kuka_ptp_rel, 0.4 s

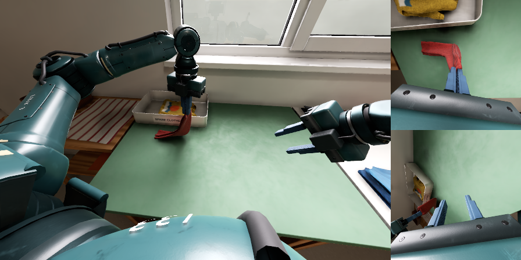R joints 82 54 -64 127 -93 74 -79, 418 -104 182, 33 48 -81, -37 -73 -58, 44. L joints 100 44 -83 99 98 -104 55, 460 209 176, -1 4 -100, -2 -100 -4, 3. Torso joints 281. Base. Head 22 42. Camera 107 32 436, 69 28 -67, 38 -93 0

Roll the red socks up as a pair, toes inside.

R: PTP_REL {A1 0.07, A2 -0.04, A3 0.03, A4 -0.05, A5 0.07, A6 0.06, A7 0.00}
L: PTP_REL {A1 4.00, A2 -2.95, A3 -1.76, A4 -2.72, A5 3.43, A6 0.06, A7 15.77}
L: GRIP(0.0)
